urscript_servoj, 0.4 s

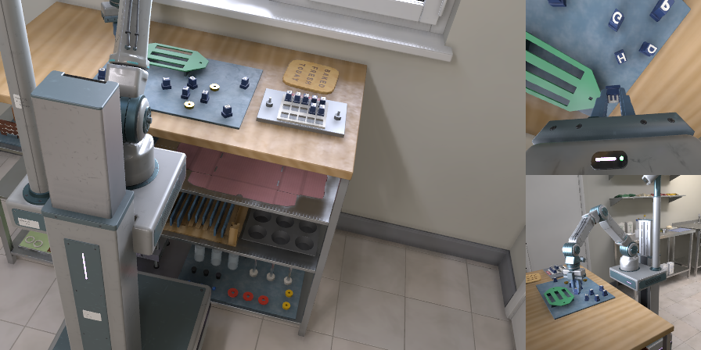R joints -5 38 24 88 -17 58 -2, 588 203 99, -1 0 -100, -58 82 1, 20. Torso joints 499. Base. Camera -948 -418 971, 76 5 -65, 17 -98 11
servoj([-0.0836, 0.6649, 0.4179, 1.5274, -0.2900, 1.0184, -0.0392])
rq_move(209)
set_torso([0.499])
set_base([0.000, 0.000, 0.0000])

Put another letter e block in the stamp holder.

servoj([0.0638, 0.5753, 0.3762, 1.6699, -0.2167, 0.9589, 0.0798])
rq_move(255)
set_base([0.000, 0.000, -0.0001])
